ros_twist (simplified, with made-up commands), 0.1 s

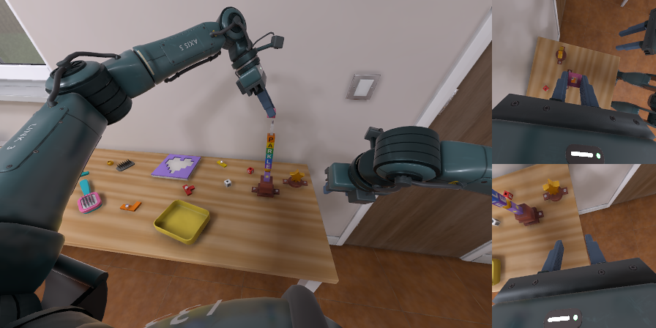R 451 -119 194, 51 5 -86, 13 -99 2, 42. L 578 83 333, 9 -51 -85, -99 -16 -1, 23. Base. Head 16 38. Camera 112 24 497, 76 22 -61, 28 -96 0

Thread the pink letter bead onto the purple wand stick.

right_twist: {linear: {x: 0.000, y: 0.000, z: 0.000}, angular: {x: 0.00, y: 0.00, z: 0.00}}
right_gripper: {position: 0.042}
left_twist: {linear: {x: 0.002, y: -0.007, z: -0.054}, angular: {x: 0.00, y: 0.00, z: 0.00}}
left_gripper: {position: 0.020}
cmd_vel: {linear: {x: 0.000, y: 0.000}, angular: {z: 0.00}}
head: {pan: 0.00, tilt: 0.00}
